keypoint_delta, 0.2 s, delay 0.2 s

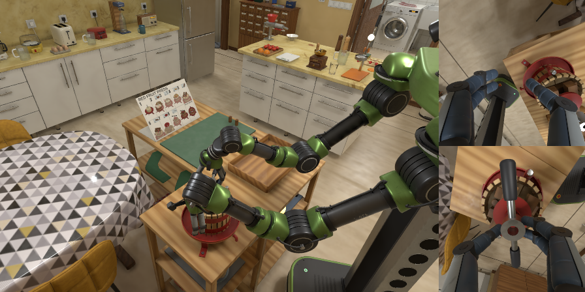R -15 793 811, 0 100 1, 98 0 -20, 28, tips 0 -22 145, 12 24 146, -12 22 146. L -62 769 588, 0 100 -2, -31 2 95, 47, tips 0 33 146, 12 -31 147, -12 -31 147. Base. Camera 1844, 1 60 80, 100 -2 0

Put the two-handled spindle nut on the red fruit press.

R500510500515500497486500503t500525489i500477491m500480493 L500500500498500504501500495t500500500i500500500m500499500 B500500500
